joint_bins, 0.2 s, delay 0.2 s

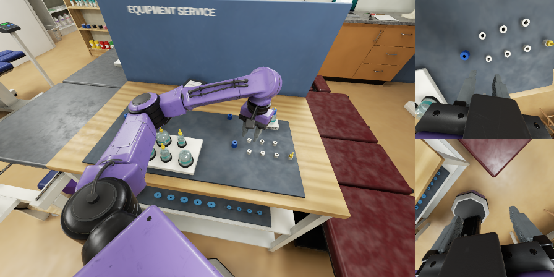R joints 136 73 66 120 -23 -128 96, 401 -301 213, 0 0 -100, -8 -100 0, 94. L joints 85 46 106 96 -48 -128 99, 533 208 126, 3 1 -100, 8 -100 0, 34. Torso joints 695. Base. Head 41 48. Camera 110 51 570, 51 44 -74, 65 -76 0

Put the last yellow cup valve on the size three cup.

129 128 128 127 130 127 129 255 131 92 125 86 118 134 115 92 126 128 128 128 128 128
